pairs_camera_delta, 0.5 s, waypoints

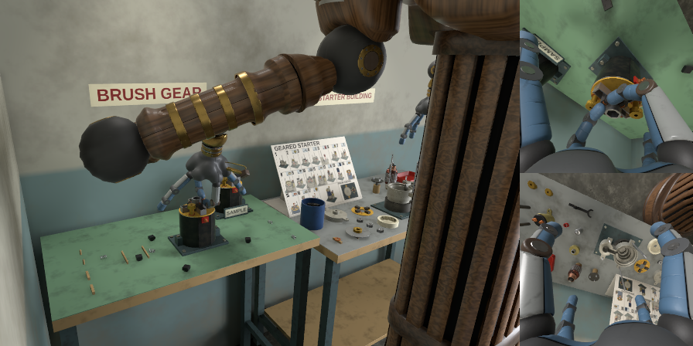R 692 -135 1500, -3 95 31, -99 2 -16, 195, tips 0 -110 179, 109 0 179, 0 109 179, -109 0 179. L -175 88 1130, -20 82 53, 51 55 -66, 12, tips 0 15 163, 139 0 164, 0 -16 163, -135 0 165. Base. Camera 1373, 3 -95 -31

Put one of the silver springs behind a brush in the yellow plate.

R: position x=+0 y=+0 z=+0 thumb thumb_x=+0 thumb_y=+0 thumb_z=+0 index index_x=+0 index_y=+0 index_z=+0 middle middle_x=+0 middle_y=+0 middle_z=+0 ring ring_x=+0 ring_y=+0 ring_z=+0 | L: position x=-5 y=-27 z=-12 grip=+9 thumb thumb_x=+0 thumb_y=+5 thumb_z=+0 index index_x=+7 index_y=+0 index_z=-6 middle middle_x=+0 middle_y=-4 middle_z=+0 ring ring_x=-11 ring_y=+0 ring_z=-8 | base forward=+0 left=+0 turn_left=+0.0
